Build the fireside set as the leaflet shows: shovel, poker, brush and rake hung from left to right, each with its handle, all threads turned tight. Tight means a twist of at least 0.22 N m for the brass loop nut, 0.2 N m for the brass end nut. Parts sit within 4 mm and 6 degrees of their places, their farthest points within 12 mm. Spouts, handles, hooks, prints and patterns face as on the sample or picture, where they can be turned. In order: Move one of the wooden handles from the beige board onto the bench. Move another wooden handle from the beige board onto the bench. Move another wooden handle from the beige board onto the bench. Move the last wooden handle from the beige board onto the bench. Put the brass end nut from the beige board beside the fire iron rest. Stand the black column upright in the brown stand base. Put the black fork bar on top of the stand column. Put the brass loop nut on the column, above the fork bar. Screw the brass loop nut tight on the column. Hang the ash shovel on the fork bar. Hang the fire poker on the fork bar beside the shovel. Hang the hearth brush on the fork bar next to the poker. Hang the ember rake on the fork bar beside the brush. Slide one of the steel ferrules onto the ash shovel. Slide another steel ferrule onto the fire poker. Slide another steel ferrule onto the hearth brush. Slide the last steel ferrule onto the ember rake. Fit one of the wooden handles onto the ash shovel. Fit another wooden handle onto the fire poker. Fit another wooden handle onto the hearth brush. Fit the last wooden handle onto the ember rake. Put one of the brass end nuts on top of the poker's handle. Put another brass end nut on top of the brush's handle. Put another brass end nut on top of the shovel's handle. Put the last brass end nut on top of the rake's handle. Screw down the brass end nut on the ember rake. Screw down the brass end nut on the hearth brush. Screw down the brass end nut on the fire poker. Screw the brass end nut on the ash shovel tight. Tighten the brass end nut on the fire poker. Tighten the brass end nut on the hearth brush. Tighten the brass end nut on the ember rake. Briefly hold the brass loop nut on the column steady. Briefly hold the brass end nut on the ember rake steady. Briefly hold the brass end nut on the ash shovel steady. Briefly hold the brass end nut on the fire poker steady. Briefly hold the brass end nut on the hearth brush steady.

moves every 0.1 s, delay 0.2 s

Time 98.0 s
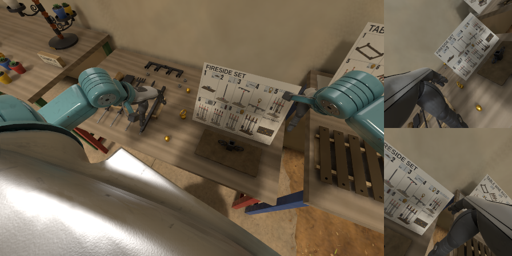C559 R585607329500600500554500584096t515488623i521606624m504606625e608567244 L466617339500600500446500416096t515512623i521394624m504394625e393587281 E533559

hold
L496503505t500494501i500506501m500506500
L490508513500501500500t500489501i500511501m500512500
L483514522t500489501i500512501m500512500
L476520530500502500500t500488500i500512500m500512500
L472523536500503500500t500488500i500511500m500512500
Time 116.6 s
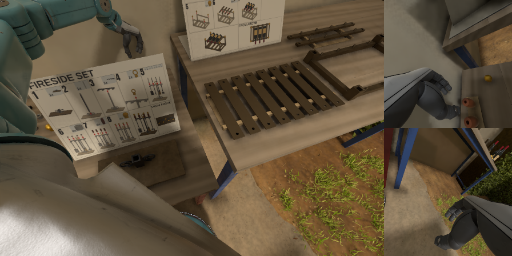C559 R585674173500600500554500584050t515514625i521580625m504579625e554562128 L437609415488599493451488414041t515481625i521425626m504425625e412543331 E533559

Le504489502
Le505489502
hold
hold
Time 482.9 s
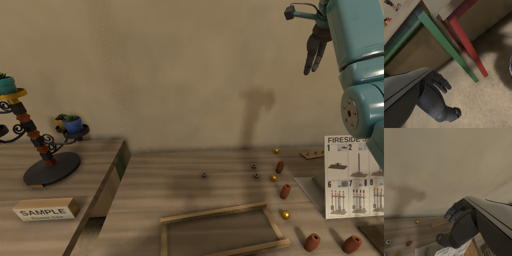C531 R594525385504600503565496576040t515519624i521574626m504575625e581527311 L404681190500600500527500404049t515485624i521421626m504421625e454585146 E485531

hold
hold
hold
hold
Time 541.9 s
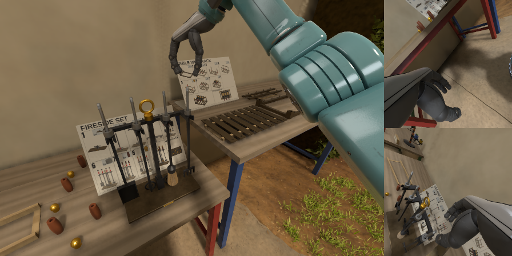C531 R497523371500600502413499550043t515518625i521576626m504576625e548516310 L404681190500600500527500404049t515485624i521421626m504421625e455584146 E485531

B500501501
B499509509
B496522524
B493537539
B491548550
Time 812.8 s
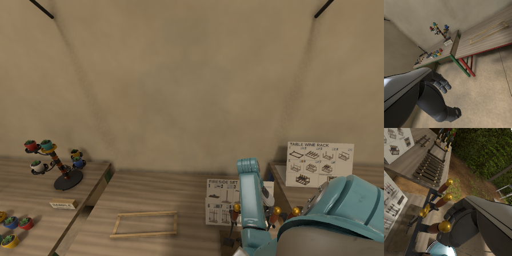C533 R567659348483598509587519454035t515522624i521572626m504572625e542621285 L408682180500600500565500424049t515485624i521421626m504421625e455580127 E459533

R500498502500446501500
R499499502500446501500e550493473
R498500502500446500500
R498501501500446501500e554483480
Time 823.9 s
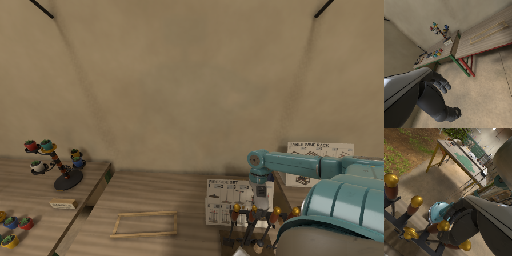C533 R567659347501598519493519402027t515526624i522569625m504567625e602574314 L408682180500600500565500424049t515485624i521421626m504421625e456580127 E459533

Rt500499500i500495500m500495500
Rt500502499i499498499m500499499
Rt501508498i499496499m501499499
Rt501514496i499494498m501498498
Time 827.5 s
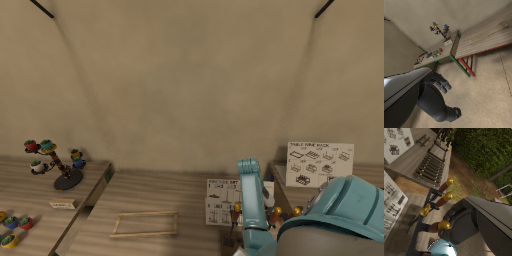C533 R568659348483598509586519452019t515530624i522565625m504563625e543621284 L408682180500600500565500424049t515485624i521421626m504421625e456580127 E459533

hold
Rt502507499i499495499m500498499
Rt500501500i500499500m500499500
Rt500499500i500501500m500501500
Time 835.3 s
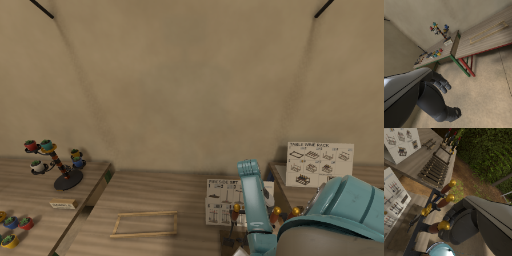C533 R567659348483598508589519460019t515529624i521564625m504562625e546621283 L408682180500600500565500424049t515485624i521421626m504421625e455580127 E459533

Rt502508498i499494498m500498499
Rt500502500i500498500m500499500
Rt500499500i500501500m500501500
Rt500499500i500501500
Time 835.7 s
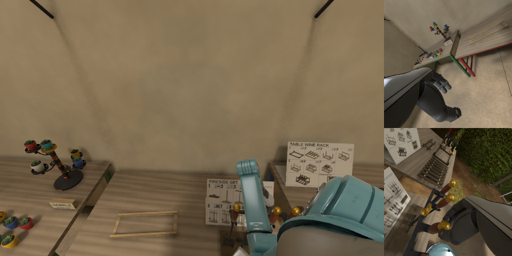C533 R567659348483598508590519460019t515529624i521564625m504562625e546621283 L408682180500600500565500424049t515485624i521421626m504421625e456580127 E459533

Rt500498500i500502500m500502500
Rt500497500i500502500m500503500
Rt501494500i500506500m500509500
Rt501496500
Ri500503500m501505500
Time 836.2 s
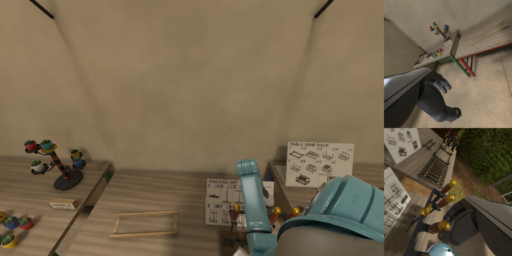C533 R567659348483598508590519460026t514525624i521568626m503566625e546621283 L408682180500600500565500424049t515485624i521421626m504421625e455580127 E459533

Rt500499500
R500499500500493500500
R500495501500472500500
R500493502500453500500
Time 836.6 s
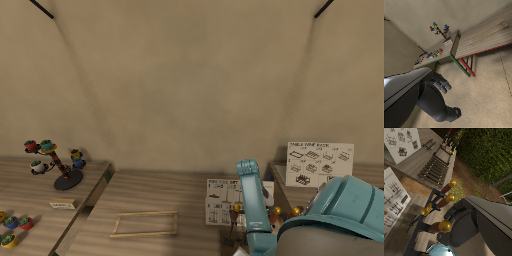C533 R567659348483598508590519461035t515522624i521572626m504572625e546621283 L408682180500600500565500424049t515485624i521421626m504421625e455580127 E459533

R500495502500444500500e545496472
R499499502500443500500e555490474
R498500502500442501500
R497500502500442501500
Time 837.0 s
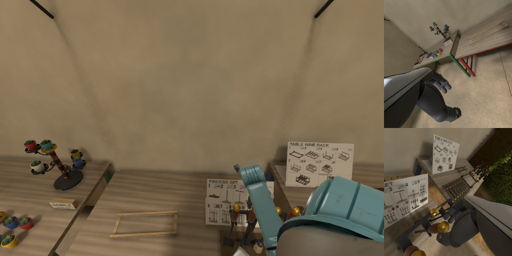C533 R567657349482598495595518525035t515522624i521572626m504572625e558621275 L408682180500600500565500424049t515485624i521421626m504421625e456580127 E459533

R497500501500443501500e554474486
R497500500500443501500
R498500500500442501500
R499499500500442501500
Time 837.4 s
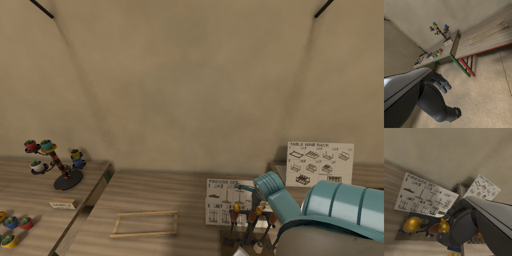C533 R566657348492598482544519588035t515522624i521572626m504572625e581613267 L408682180500600500565500424049t515485624i521421626m504421625e456580127 E459533

R498499499500443501500
R498500499500443501500
R499500499500443501500
R500499499500443501500e522460538
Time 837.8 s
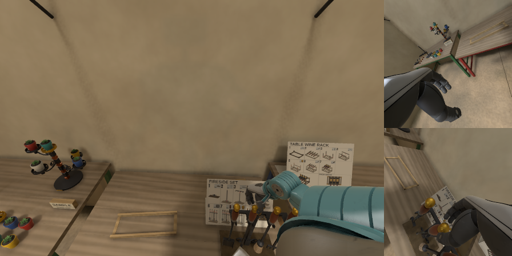C533 R565657348508598482463520591035t515522624i521572626m504572625e602596270 L408682180500600500565500424049t515485624i521421626m504421625e455580127 E459533

R500499499500443501500
R500500499500443501500
R501500498500443501500
R501499499500442501500
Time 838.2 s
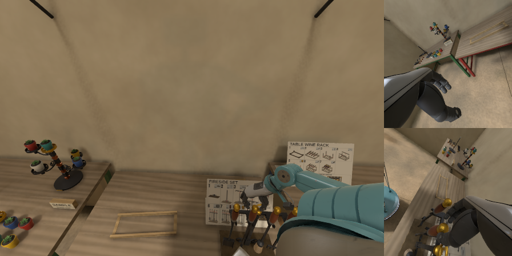C533 R566657347519598494408520533035t515522624i521572626m504572625e612580285 L408682180500600500565500424049t515485624i521421626m504421625e455580127 E459533

R501499499500442500500
R502500499500442500500
R503500499500442500500
R503501500500443500500
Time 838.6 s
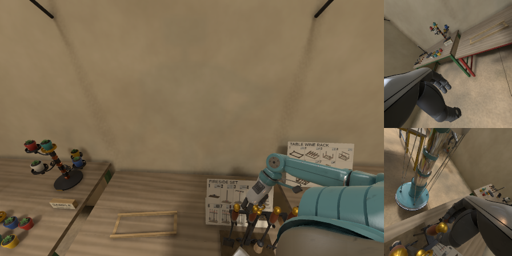C533 R566657347517598509414519453035t515522624i521572626m504572625e609575301 L408682180500600500565500424049t515485624i521421626m504421625e455580127 E459533

R503504500500443500500
R502506500500450500500t500504500i500495500m500496500
R501504500500470500500t500505500i500494500m500495500
Rt500505500i500494500m500495500
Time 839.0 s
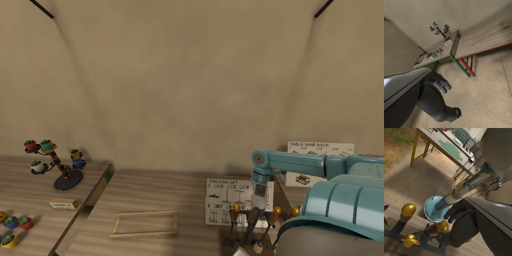C533 R567659347504598519477519405035t515522624i521572626m504572625e604571314 L408682180500600500565500424049t515485624i521421626m504421625e456580127 E459533

Rt500504500i500494500m500495500
Rt500504500i500494500m500495500
Rt500499500i500498500m500495500
Ri500499499m500495500
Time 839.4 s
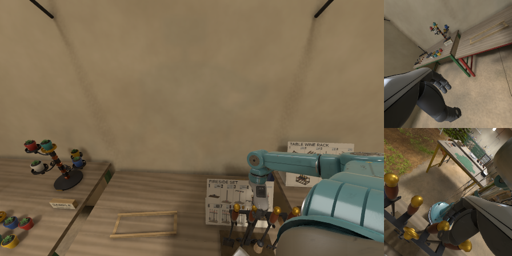C533 R567659347501598519493519402023t515527624i521565626m504565625e602572316 L408682180500600500565500424049t515485624i521421626m504421625e456580127 E459533

Rm500495500
Rt500503499i500497499m500499499
Rt501509498i499494499m500499499
Rt501514497i499491498m500498498
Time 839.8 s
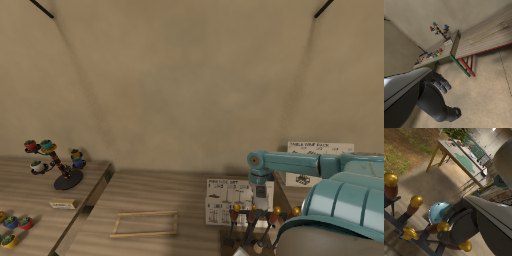C533 R567659347501598519493519402022t515525625i521564625m504560626e602572316 L408682180500600500565500424049t515485624i521421626m504421625e456580127 E459533

Rt501512498
R500500501500506500500t501510498i500492498
R499500500500526500500t501509498
R498500500500545500500
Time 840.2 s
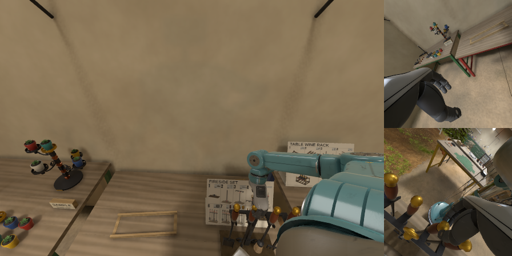C533 R567659347501598519492519402020t515527624i521563626m504561625e602572316 L408682180500600500565500424049t515485624i521421626m504421625e456580127 E459533

R497501500500553500500
R497501500500553500500
R498500501500553500500t502511497
R498500501500554500500t502512497i499491497m500497499
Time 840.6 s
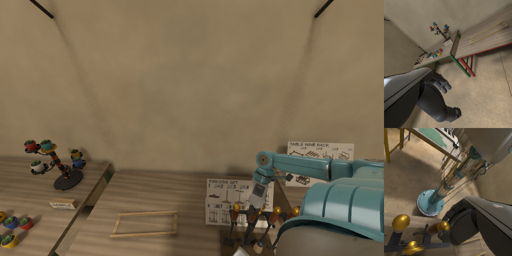C533 R566659347513598515436519426020t514527624i522562626m504561625e605572311 L408682180500600500565500424049t515485624i521421626m504421625e455580127 E459533

R498500501500554500500
R498500502500553500500
R498500502500553501500t503514497i499491497e504515464
R499500502501554500500e500521460
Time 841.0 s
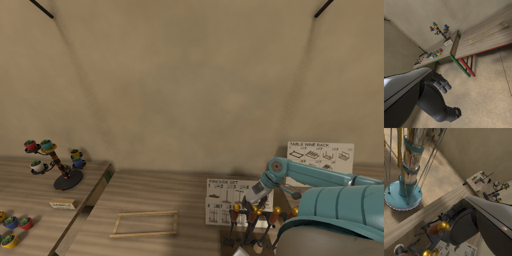C533 R566659347520598501402520493019t514527624i522562626m504561625e610575298 L408682180500600500565500424049t515485624i521421626m504421625e455580127 E459533

R499500502500554500500
R499500502500554500500e489528463
R499501502500553500500t504514496
R500501502501553500500
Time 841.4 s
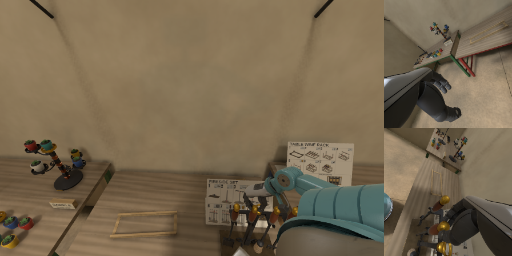C533 R566659348515598487426520564019t513527624i521562626m504561625e611582283 L408682180500600500565500424049t515485624i521421626m504421625e455580127 E459533

R500500501500554500500
R500500501500554500500
R500501501500554499500
R499500501500548499500
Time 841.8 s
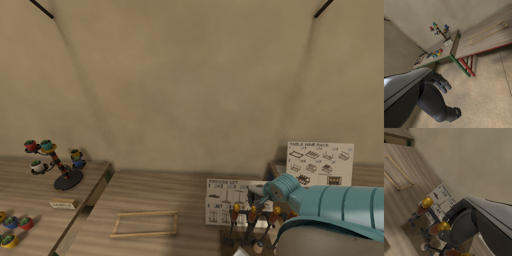C533 R566659348501598481493519598019t514527624i521562626m504561625e600598269 L408682180500600500565500424049t515485624i521421626m504421625e455580127 E459533

R498500500500528500500
hold
hold
Rt504512497
